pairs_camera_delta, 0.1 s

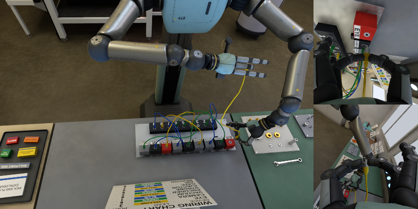R 363 -150 753, 97 5 23, 21 29 -93, 6, tips 0 -14 128, 23 77 145, 0 9 130, -23 85 143. L 429 178 1031, -61 51 61, 19 84 -51, 6, tips 0 14 129, 23 -78 145, 0 -10 131, -23 -77 145. Base. Camera 1049, 5 -56 -83

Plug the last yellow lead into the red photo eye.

R: position x=-4 y=+0 z=+7 rotation rx=-0.7 ry=-0.2 rz=-0.2 grip=-6 thumb thumb_x=+0 thumb_y=+15 thumb_z=-9 index index_x=+0 index_y=+0 index_z=+0 middle middle_x=+0 middle_y=-25 middle_z=-19 ring ring_x=+0 ring_y=+3 ring_z=-2 | L: position x=-12 y=-2 z=+3 rotation rx=+0.0 ry=-0.1 rz=+0.0 grip=-6 thumb thumb_x=+0 thumb_y=-18 thumb_z=-12 index index_x=+0 index_y=+0 index_z=+0 middle middle_x=+0 middle_y=+27 middle_z=-23 ring ring_x=+0 ring_y=+0 ring_z=+0 | base forward=+0 left=+0 turn_left=+0.0
